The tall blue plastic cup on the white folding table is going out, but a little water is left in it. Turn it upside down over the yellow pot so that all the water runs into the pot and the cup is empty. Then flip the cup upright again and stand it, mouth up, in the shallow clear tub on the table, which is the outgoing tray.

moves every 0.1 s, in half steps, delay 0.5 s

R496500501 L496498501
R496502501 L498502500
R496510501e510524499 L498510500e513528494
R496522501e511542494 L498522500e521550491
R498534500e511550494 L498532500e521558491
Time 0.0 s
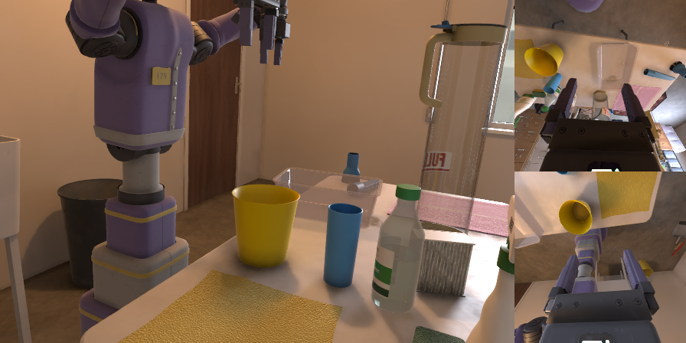C513 R499487420500600500454500411068e443452422 L508491515500600500546500589068e497454570

R498542500e511554492 L498540500e519562491
R496548503e509560491 L498548500e517566494
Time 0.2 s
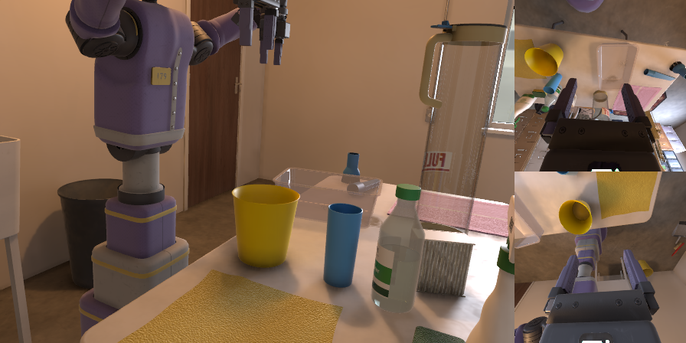C513 R499487420500600500454500411068e443452422 L508491515500600500546500589068e497454570

R496546503e509556493 L496548501e515562492
R496542501e510550497 L496540501e513556492
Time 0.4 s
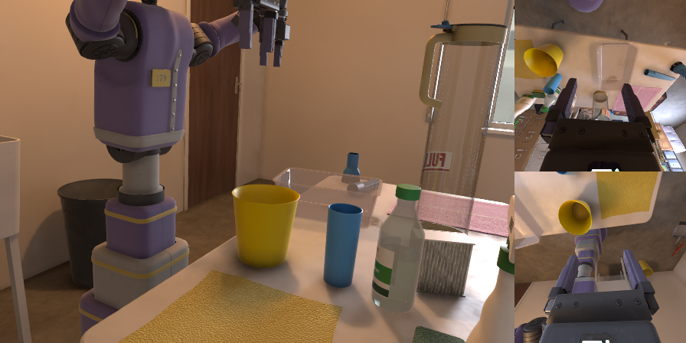C513 R499489420500600500454500411068e444454421 L508493515500600500546500589068e498456570

R496542501e510552497 L496540501e513556492
R496542501e510554497 L496542501e513556490
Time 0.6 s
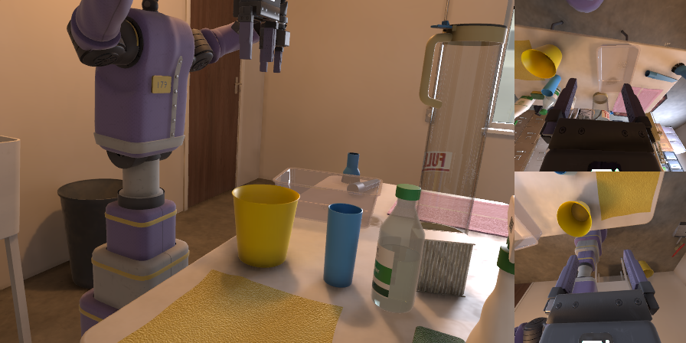C513 R499494420500600500454500411068e444459420 L508497515500600500546500589068e500463569

R496544501e509554495 L498544500e513558492
R496540501e510550497 L498540500e513554490
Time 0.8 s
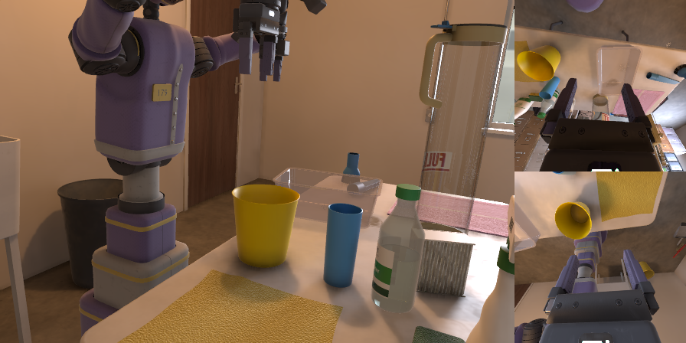C513 R499499420500600500454500411068e445465419 L508503515500600500546500589068e502470569

R496538501e510550497 L498540500e511552490
R496544503e512554496 L496544501e513556490
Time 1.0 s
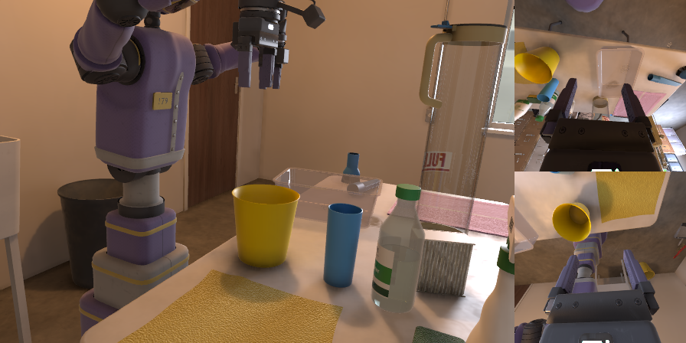C513 R499504420500600500454500411068e445471418 L508508515500600500546500589068e503477569

R496544503e512554496 L496542501e513556490
R498542500e512552496 L498542500e513556490
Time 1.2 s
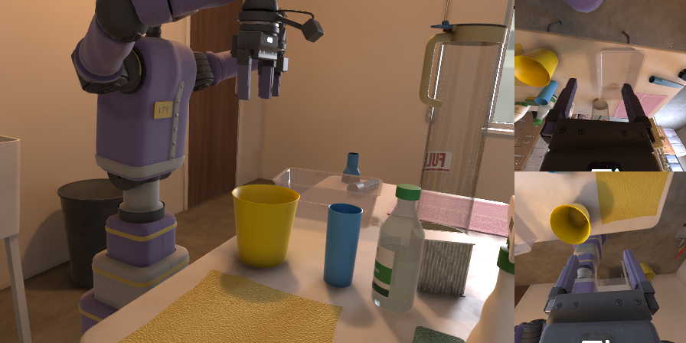C513 R499509420500600500454500411068e445477417 L508513515500600500546500589068e504483568

R498540500e512550496 L498540500e513554490
R496538501e510546497 L496536501e513550490
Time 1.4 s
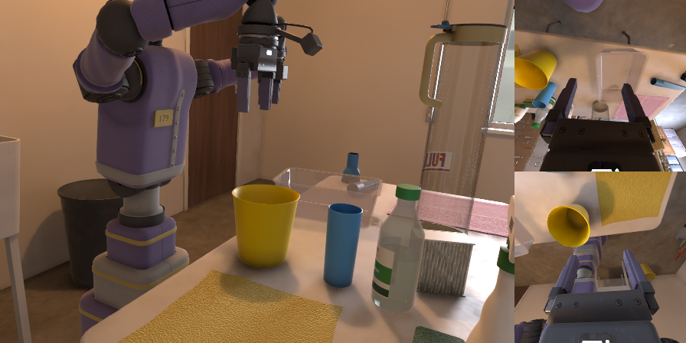C513 R499514420500600500454500411068e445483417 L508518515500600500546500589068e505489568

R496538501e510548497 L496538501e511550490
R496540503e512552496 L496542501e511552492
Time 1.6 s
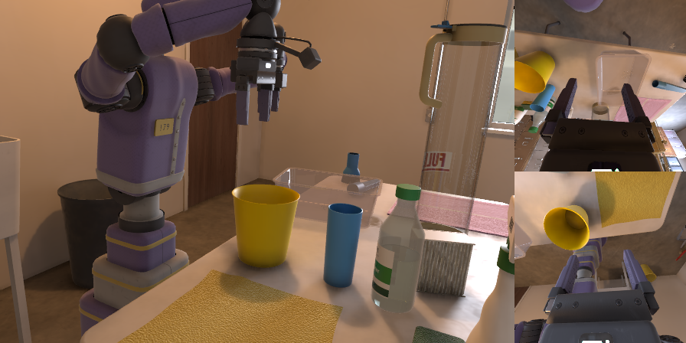C513 R499519420500600500454500411068e446489416 L508523515500600500546500589068e506495567

R496540503e511554494 L498540500e509548493
R496534501e512548496 L498534500e507538495
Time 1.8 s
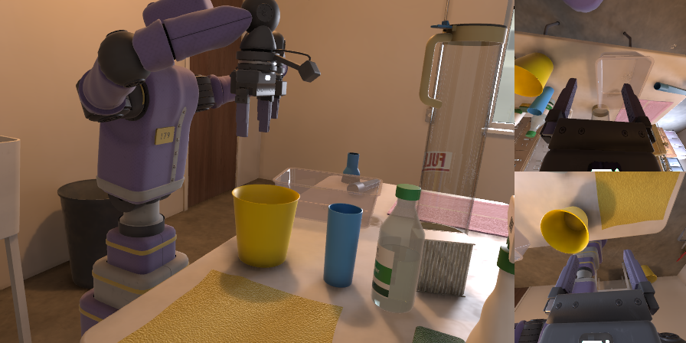C513 R499523420500600500454500411068e446494415 L508527515500600500546500589068e507502566

R496526501e512542498 L496524501e507534493
R496514503e510528501 L496514503e505524491
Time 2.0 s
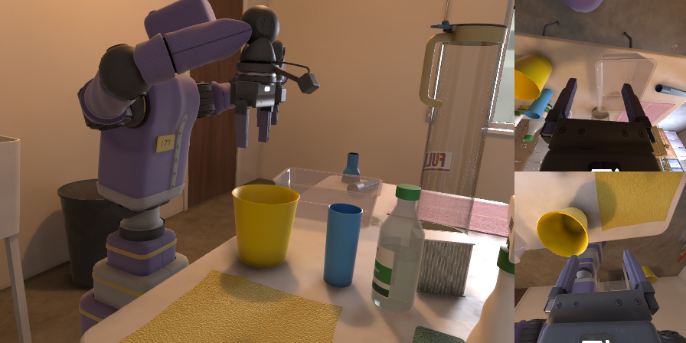C513 R499528420500600500454500411068e447499414 L508532515500600500546500589068e508507566

R496504503
L496500501
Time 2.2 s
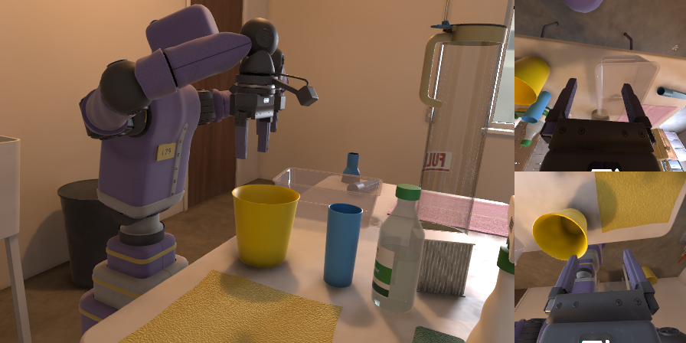C513 R499533420500600500454500411068e447505413 L508537515500600500546500589068e509513565

hold
hold
